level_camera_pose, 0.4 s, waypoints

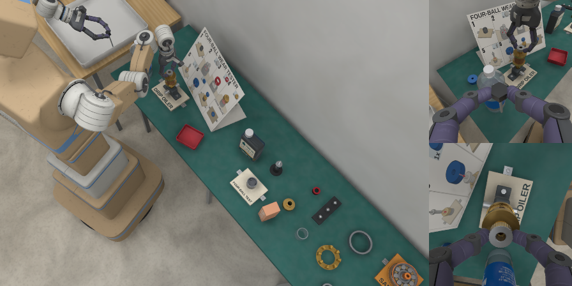R -156 1358 929, 0 100 -1, -64 -1 -77, 23, tips 0 -20 145, 0 20 146. L -408 1210 1014, 82 58 -3, -4 0 -100, 13, tips 0 14 146, 0 -16 146. Base. Camera 2274, 3 92 40, 100 -3 0
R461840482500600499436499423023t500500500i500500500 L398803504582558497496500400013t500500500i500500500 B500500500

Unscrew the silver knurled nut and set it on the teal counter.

R461839482500600500517500401008t500520491i500470486 L398803503582558497496500400000t500487494i500519492
